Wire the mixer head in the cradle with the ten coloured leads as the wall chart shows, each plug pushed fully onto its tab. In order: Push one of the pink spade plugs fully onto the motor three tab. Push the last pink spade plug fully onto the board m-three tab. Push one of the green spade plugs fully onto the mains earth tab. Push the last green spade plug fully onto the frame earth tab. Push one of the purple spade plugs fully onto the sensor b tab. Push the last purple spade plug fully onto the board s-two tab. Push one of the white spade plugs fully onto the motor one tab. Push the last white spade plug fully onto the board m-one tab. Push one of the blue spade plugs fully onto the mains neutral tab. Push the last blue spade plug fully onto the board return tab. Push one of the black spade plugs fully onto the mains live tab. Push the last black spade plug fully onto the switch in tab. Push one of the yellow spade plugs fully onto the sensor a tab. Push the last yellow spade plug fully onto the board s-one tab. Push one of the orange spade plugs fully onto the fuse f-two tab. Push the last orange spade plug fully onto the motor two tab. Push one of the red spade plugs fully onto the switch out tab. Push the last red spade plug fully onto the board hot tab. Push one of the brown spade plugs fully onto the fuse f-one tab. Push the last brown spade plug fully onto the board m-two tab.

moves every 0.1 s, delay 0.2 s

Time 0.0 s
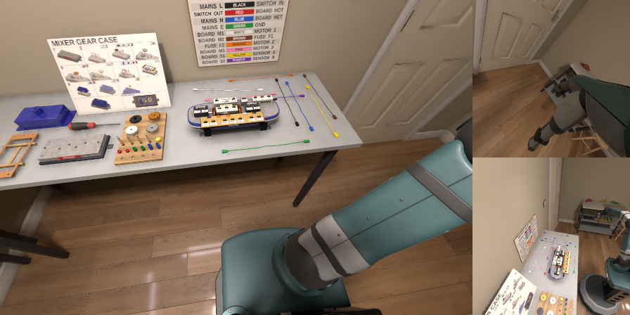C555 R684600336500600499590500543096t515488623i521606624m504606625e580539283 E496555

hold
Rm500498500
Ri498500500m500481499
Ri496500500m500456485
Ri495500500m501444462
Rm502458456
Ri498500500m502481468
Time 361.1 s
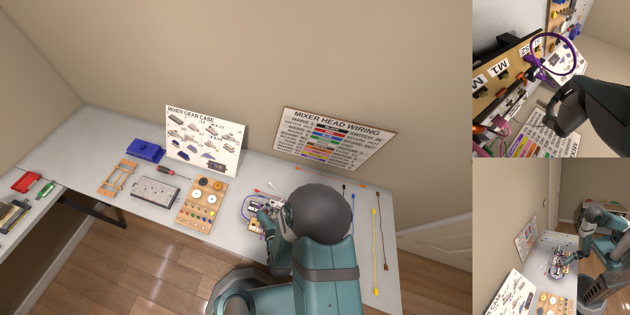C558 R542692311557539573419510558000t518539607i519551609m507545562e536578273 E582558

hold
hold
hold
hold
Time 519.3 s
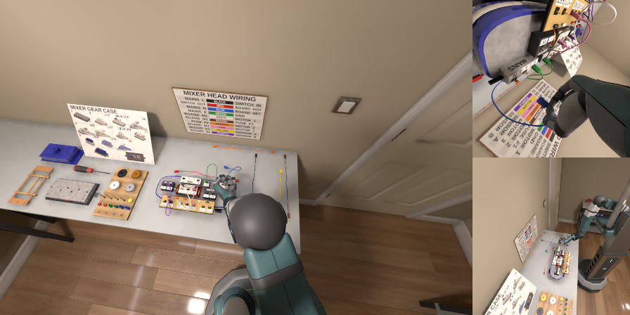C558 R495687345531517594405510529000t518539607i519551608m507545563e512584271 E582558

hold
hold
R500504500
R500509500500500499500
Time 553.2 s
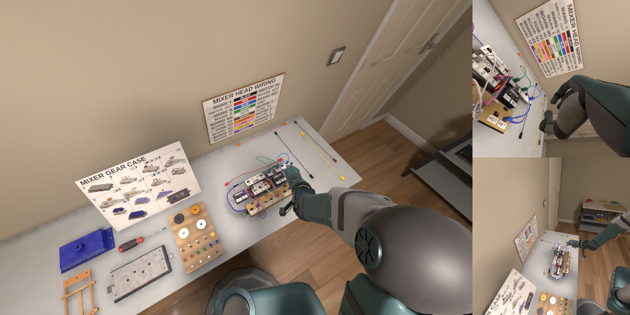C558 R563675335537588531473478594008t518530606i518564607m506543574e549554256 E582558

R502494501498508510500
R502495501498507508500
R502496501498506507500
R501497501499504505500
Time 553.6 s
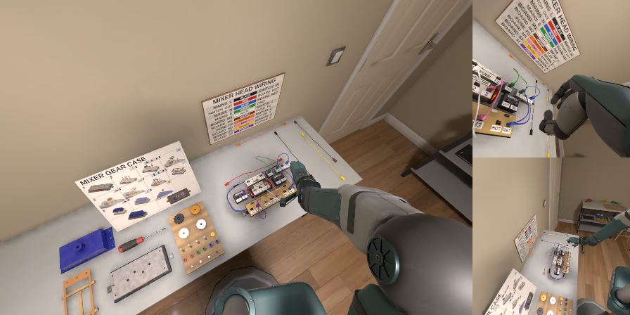C558 R564672336524594523491479597008t518530606i518564607m506543574e550551253 E582558

R501498500
hold
R500500500500500500500
R500500500
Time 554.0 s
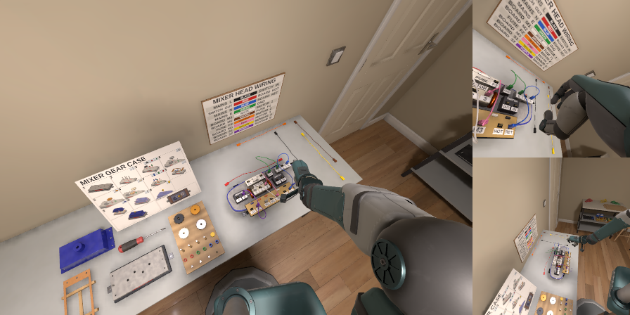C558 R564671336520596520497480598008t518530606i518564607m506543574e550550252 E582558

hold
B503500501
B510500502
B517500503
B524500504
B531500505
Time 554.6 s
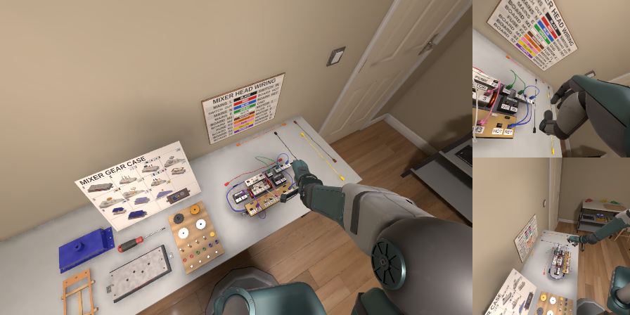C558 R565670336520596520497480598008t518530606i518564607m506543574e551550252 E582558

B537500506
B543500508
B549500509
B555501510
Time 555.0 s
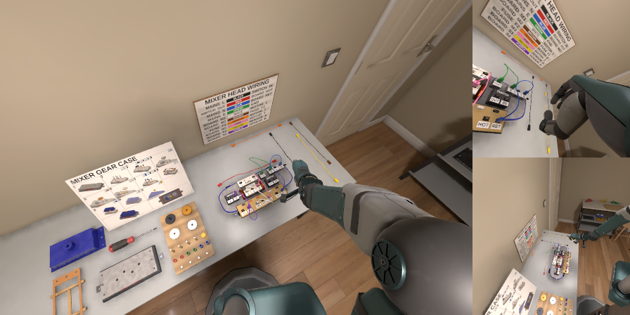C558 R564671336520596520497480598008t518530606i518564607m506543574e550550252 E582558

B559501510
B563501510
B566500510
B569501511
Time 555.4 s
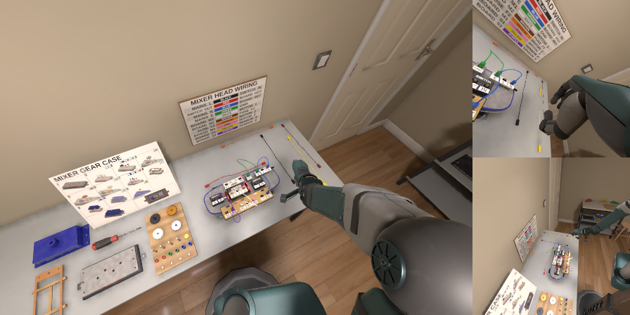C558 R564671336520596520497480598008t518530606i518564607m506543574e550550252 E582558

B571501513
B573501513
B574501512
B574501512
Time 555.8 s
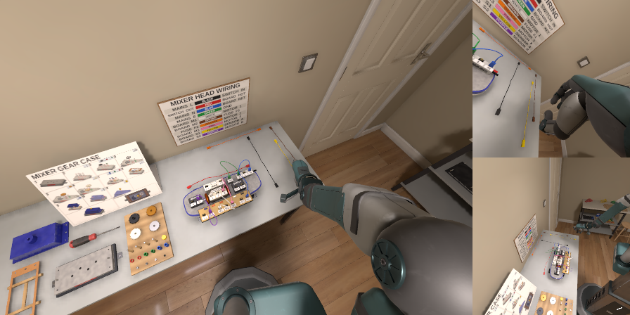C558 R564671336520596520497480598008t518530606i518564607m506543574e550550252 E582558

B573501512
B572501512
B570501512
B568501511
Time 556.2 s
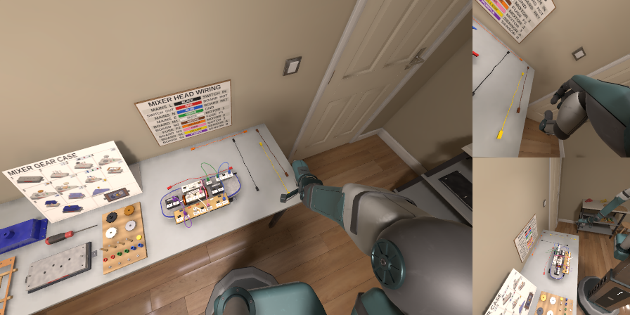C558 R564671336520596520497480598008t518530606i518564607m506543574e550550252 E582558

B565500510
B560500509
B556500510
B551501511
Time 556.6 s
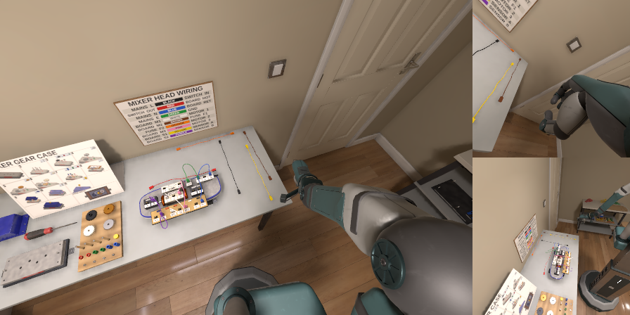C558 R564671336520596520497480598008t518530606i518564607m506543574e550550252 E582558

B545500509
B539500506
B534500505
B527500506
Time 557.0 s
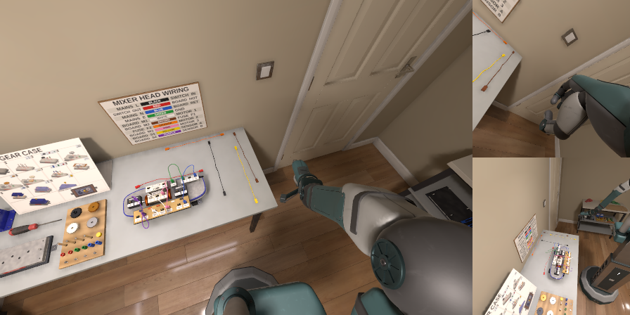C558 R564671336520596520497480598008t518530606i518564607m506543574e549550252 E582558

B520500504
B513500502
hold
B503500502
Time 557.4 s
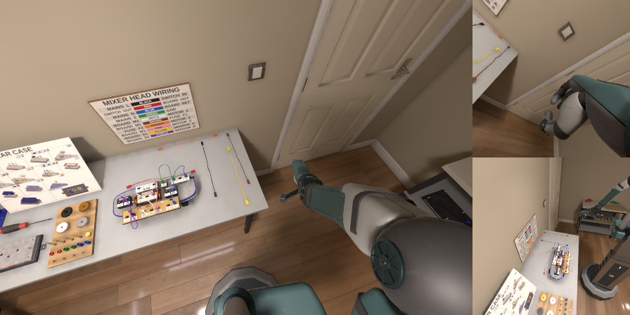C558 R564671336520596520497480598008t518530606i518564607m506543574e549550252 E582558

B505500506
B510500511
B515500516
B521501522
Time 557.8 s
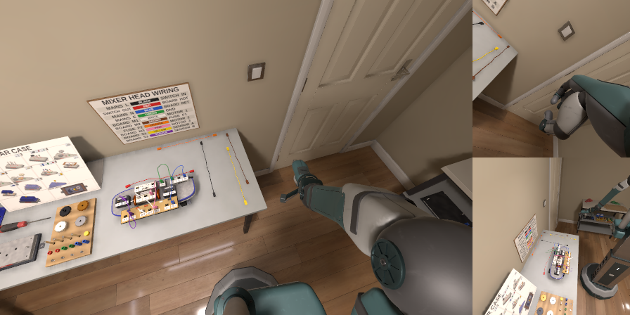C558 R564671336520596520497480598008t518530606i518564607m506543574e550550252 E582558

R499500500 B526501527
B530501530
B533501533
B538501539
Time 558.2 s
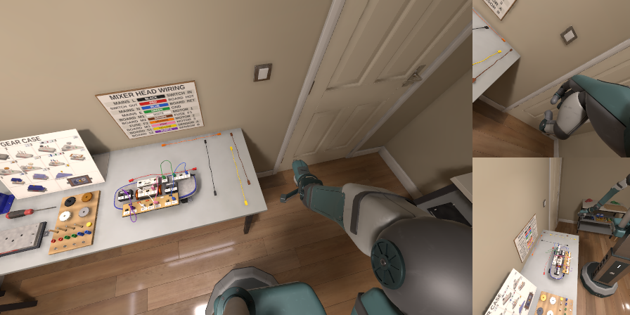C558 R564671336520596521497480598008t518530606i518564607m506543574e550550252 E582558

B542502544
B546502548
B550502551
B554503554
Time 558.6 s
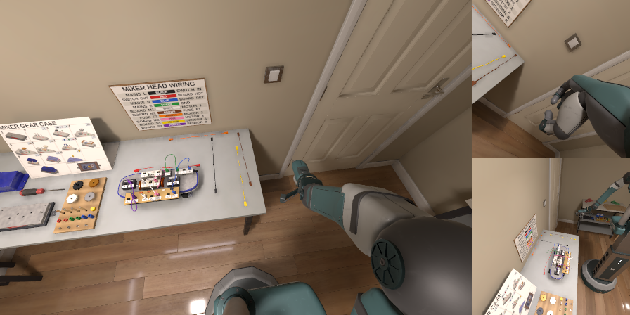C558 R564671336520596521497480598008t518530606i518564607m506543574e551550253 E582558

R500500500 B557503560
B560504562
B563504564
B565504566
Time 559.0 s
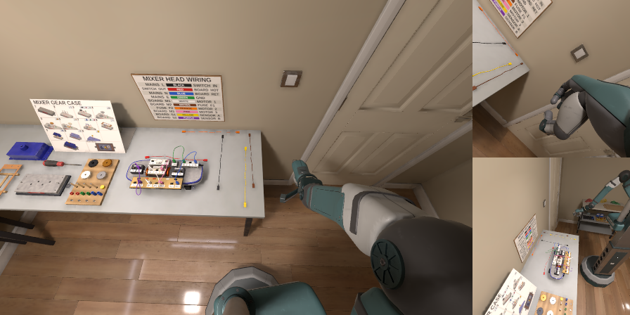C558 R564671336520596521497480598008t518530606i518564607m506543574e551550253 E582558

B568505569
B570505572
R499500501 B572505573
B573505574
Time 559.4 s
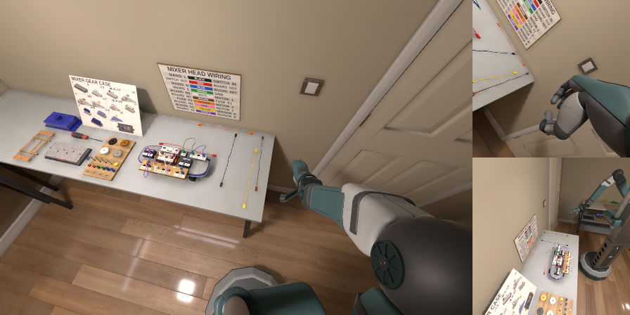C558 R564671336520596521497480598008t518530606i518564607m506543574e552550253 E582558

B575506577
B576506578
B576506577
B576506577
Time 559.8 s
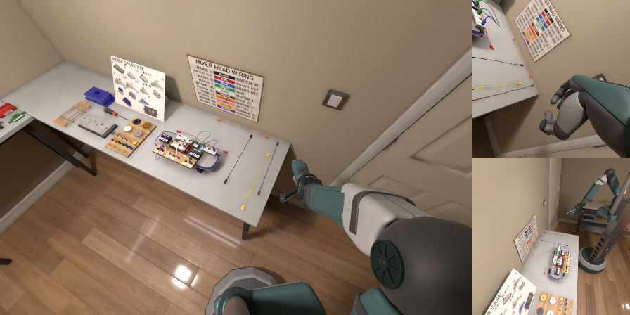C558 R564671336520596521497480598008t518530606i518564607m506543574e550550252 E582558

B575506577
R499500500 B575506576
B575506576
B575506575
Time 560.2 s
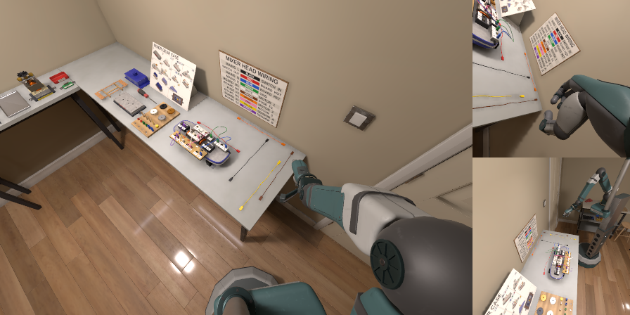C558 R564671336520596521497480598008t518530606i518564607m506543574e552550253 E582558

B573506574
B571506571
B569505569
B567505566
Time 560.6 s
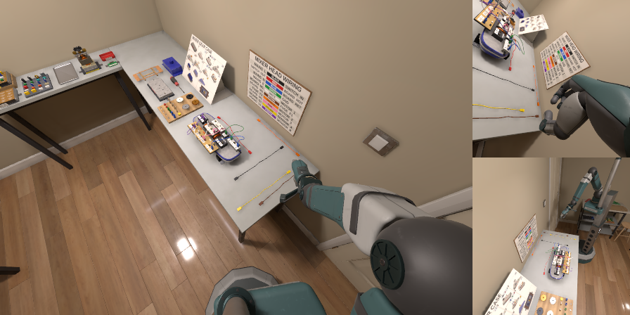C558 R563671336520596521497480598008t518530606i518564607m506543574e549550252 E582558

B564505564
B563504561
B559504556
B556503554
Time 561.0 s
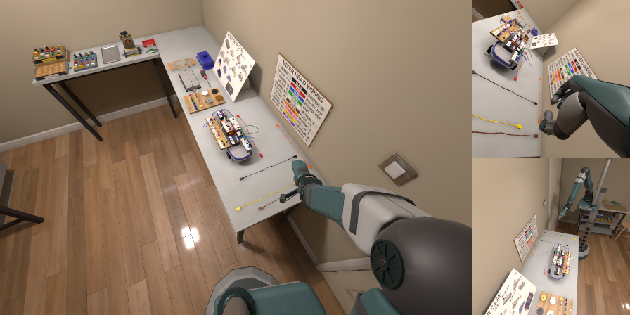C558 R563671336520596521497480598008t518530606i518564607m506543574e549550252 E582558

R500500500 B553503550
B549502546
B545502543
B541502539
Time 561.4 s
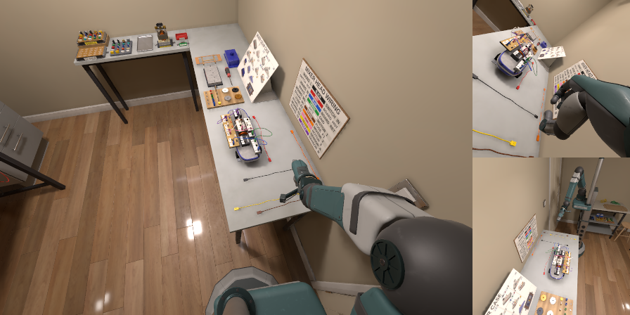C558 R564671336520596521497480598008t518530606i518564607m506543574e550550252 E582558

B538501535
B533501529
B528501526
B524501522
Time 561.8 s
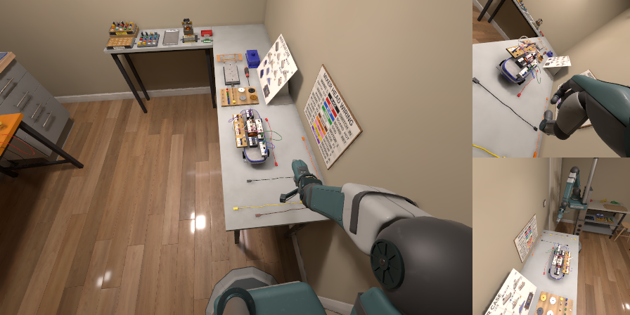C558 R564671336520596520497480598008t518530606i518564607m506543574e550550252 E582558

R499499499 B520500516
R501500499 B515500511
B510500509
B505500506
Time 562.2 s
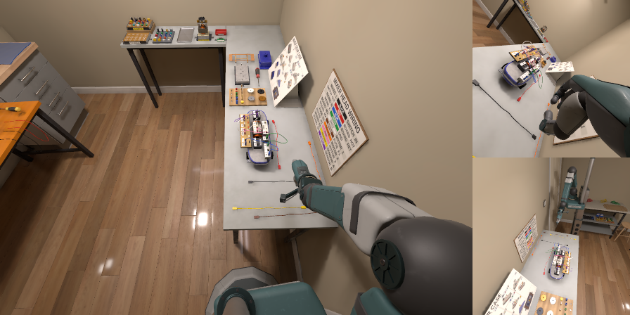C558 R564671336520596520497480598008t518530606i518564607m506543574e550550252 E582558

R499499500
hold
hold
hold
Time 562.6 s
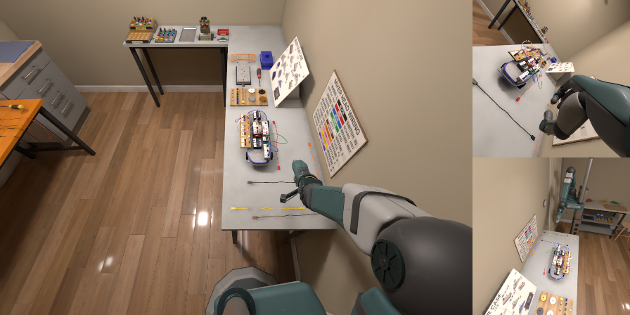C558 R564671336520596520497480598008t518530606i518564607m506543574e550550252 E582558

hold
hold
hold
hold
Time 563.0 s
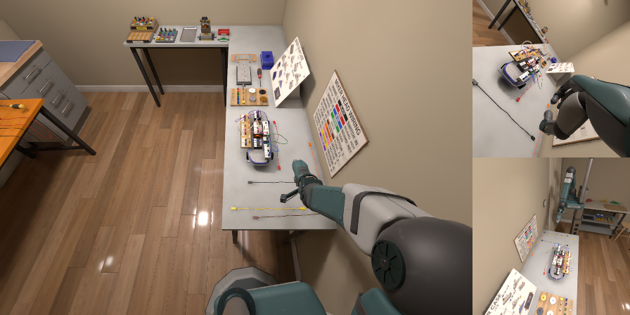C558 R564671336520596520497480598008t518530606i518564607m506543574e550550252 E582558

R493504505499501503500t500504500i501496500
R485508510498502507500
R475513516496504511500t500503500i500498500
R468517521495506514500t500505497i500495497m500500499
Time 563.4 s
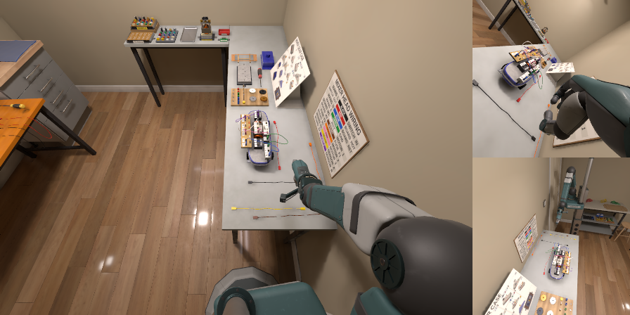C558 R562672338517597519499481598006t518532607i518562608m506543574e549552254 E582558

R463521525494507515500t500501500i500499500m500500501
R461525526493508515500t500505497i501493497m500500499
R462531524494507513500t500499502i500500502m500501501
R466537521495506510500t501505497i501494497m500501499
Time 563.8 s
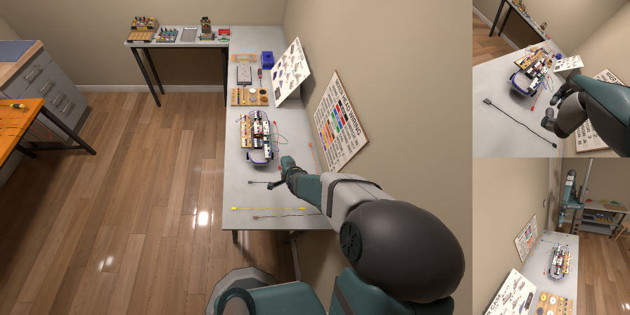C558 R550678345502599512509488599000t518536605i518559606m506543573e545557260 E582558

R473544516496504507500t500497502i500503502m500500501
R480547512498502505500m500500501
R486546507i499504502
R491542504
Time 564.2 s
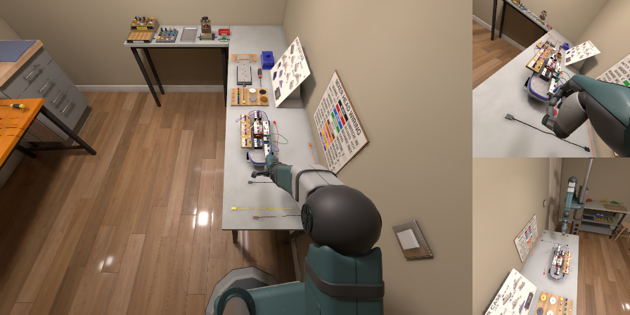C558 R536694354487599503519499598000t518538604i519556606m506544573e540572270 E582558

R494535503501499500500
R496529502
R497521502500499500500
R498514501
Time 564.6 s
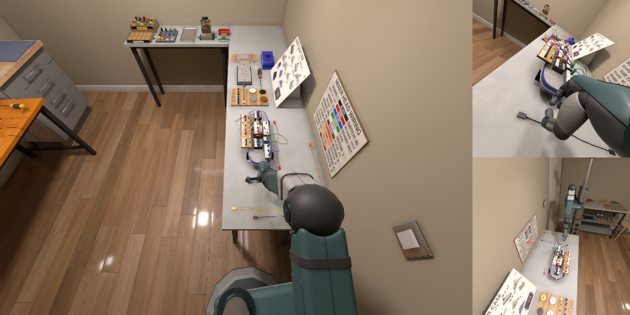C558 R531712356484599503519500598002t518535607i518559608m506543574e538587277 E582558

R499506500
hold
hold
R499506500
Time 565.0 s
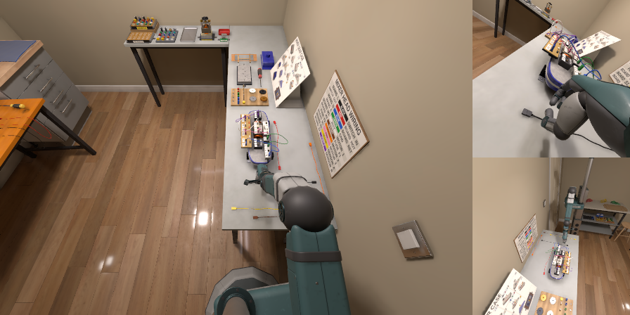C558 R530719357485599502518500598002t518535607i518559608m506543574e537593279 E582558

R497514500
R496521499500499500500
R496524499
R497522499
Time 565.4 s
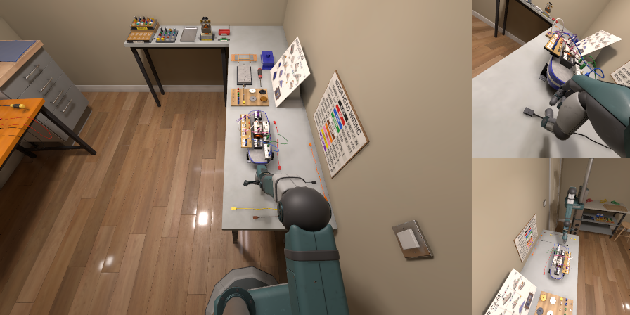C558 R529722357484599502518500598002t518535607i518559608m506543574e537596279 E582558

R498519499
R499514499
R499510499
R498505500501499500500
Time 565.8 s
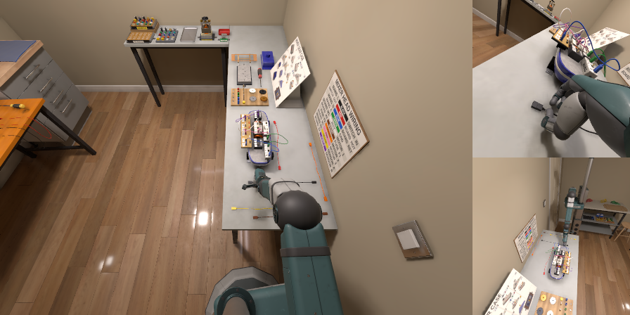C558 R528731357484599502517501598002t518535607i518559608m506543574e536604280 E582558

R496502500
R496501500
R496500500
hold
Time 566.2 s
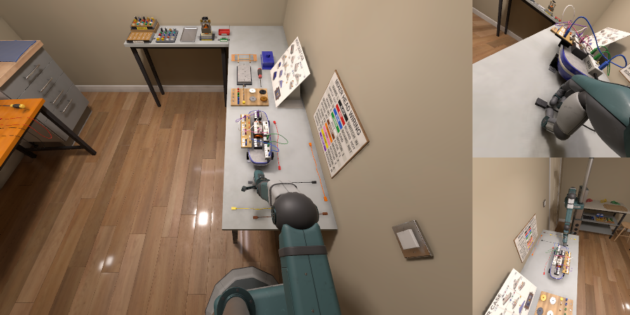C558 R527734357484599503517500599001t518535606i518559608m506543574e536607281 E582558

hold
R501501499
R502501499t500505500i501495500
hold
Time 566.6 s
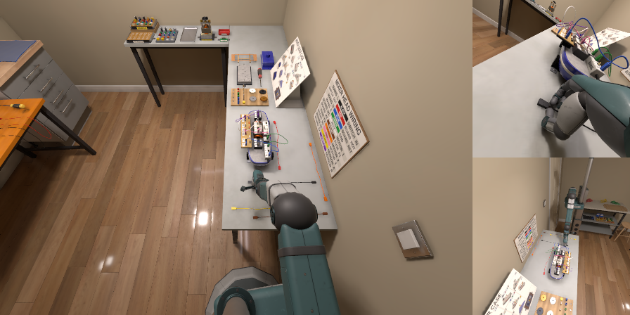C558 R526734357484599503516500599001t518535606i518559608m506543574e535607281 E582558

R501501500
Rt500497500i500495500
hold
Ri500496500
